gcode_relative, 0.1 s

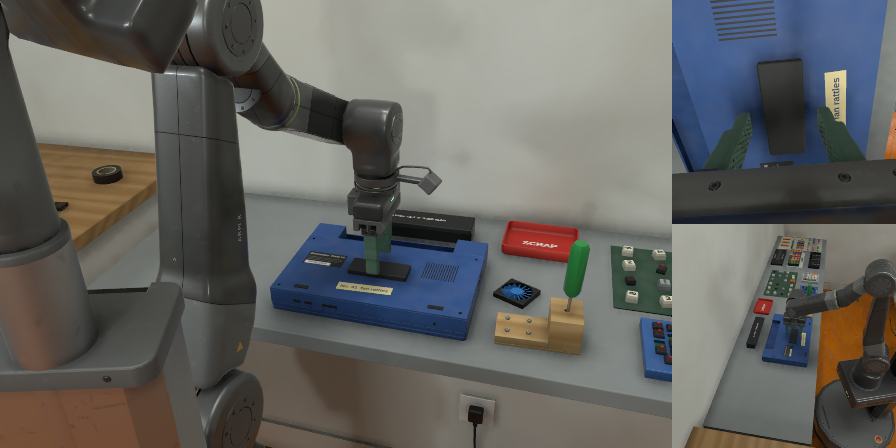R 411 -230 895, 0 0 -100, -94 33 0, 60. Base. Camera -486 -192 1438, 88 3 -47, 0 -100 -5

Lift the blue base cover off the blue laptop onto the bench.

G91 G1 X0.5 Y0.8 Z-4.9
